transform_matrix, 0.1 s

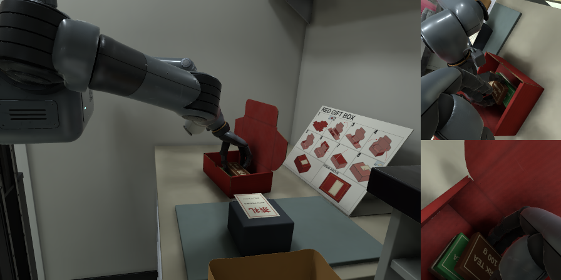R 592 158 917, 1 -18 -98, 100 9 0, 53, tips 17 12 124, 27 81 125, 6 81 125, -15 72 120. L 535 335 1036, 41 -3 -91, 8 100 0, 96, tips 17 13 122, 29 -106 123, 6 -107 125, -18 -107 121. Base. Camera 210 -699 1275, 30 91 -27, 95 -30 5
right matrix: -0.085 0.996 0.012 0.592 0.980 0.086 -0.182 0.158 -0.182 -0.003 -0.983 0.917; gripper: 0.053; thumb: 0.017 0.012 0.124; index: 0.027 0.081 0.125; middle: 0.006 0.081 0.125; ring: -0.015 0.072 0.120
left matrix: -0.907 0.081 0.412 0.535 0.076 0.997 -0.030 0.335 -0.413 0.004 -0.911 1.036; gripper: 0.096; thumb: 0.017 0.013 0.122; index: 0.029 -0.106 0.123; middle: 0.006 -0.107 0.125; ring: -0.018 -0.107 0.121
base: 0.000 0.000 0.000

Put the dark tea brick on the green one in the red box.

right matrix: -0.085 0.996 0.014 0.591 0.980 0.086 -0.181 0.157 -0.182 -0.002 -0.983 0.908; gripper: 0.038; thumb: 0.018 0.029 0.122; index: 0.026 0.070 0.124; middle: 0.006 0.073 0.123
left matrix: -0.907 0.081 0.413 0.535 0.076 0.997 -0.030 0.335 -0.414 0.004 -0.910 1.036; thumb: 0.017 0.012 0.122; index: 0.029 -0.105 0.124
